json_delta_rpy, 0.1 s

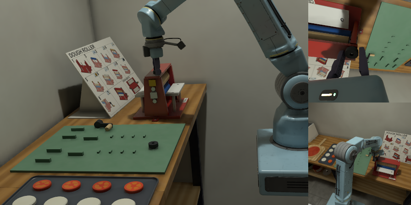R 515 -97 183, 0 0 -100, -38 93 0, 35. Base. Camera 189 1203 469, 25 -93 -29, -97 -23 -11

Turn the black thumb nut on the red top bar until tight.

{"arm": {"position": {"x": -2.8, "y": -2.2, "z": -0.5}, "rotation": {"roll": 0.0, "pitch": 0.0, "yaw": 11.2}}}
